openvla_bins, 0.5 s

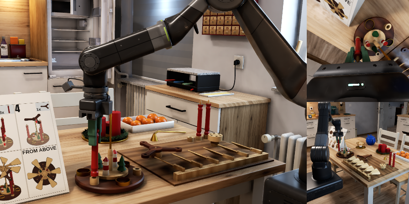R -163 106 1026, -4 98 18, 24 -16 96, 21. Base. Camera 449, 3 -98 -18

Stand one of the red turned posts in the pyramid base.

128 132 129 128 128 128 32 128 128 128
